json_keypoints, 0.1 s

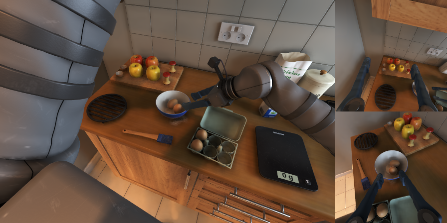R 509 157 1022, 13 70 -70, 99 -15 4, 49. L 391 539 1343, 89 17 -43, 19 -98 1, 124. Camera 90 37 1426, 60 32 -73, 47 -88 0
{"right": {"points": [493.1, 73.3, 1106.6, 474.9, 162.1, 1020.8, 542.8, 152.1, 1023.5]}, "left": {"points": [284.1, 518.5, 1394.2, 404.2, 467.8, 1343.4, 377.3, 609.2, 1342.5]}}

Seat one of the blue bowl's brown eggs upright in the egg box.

{"right": {"points": [501.8, 86.2, 1087.4, 483.8, 174.0, 1000.6, 551.7, 164.3, 1003.9]}, "left": {"points": [284.1, 518.6, 1394.2, 404.1, 467.8, 1343.5, 377.4, 609.3, 1342.6]}}
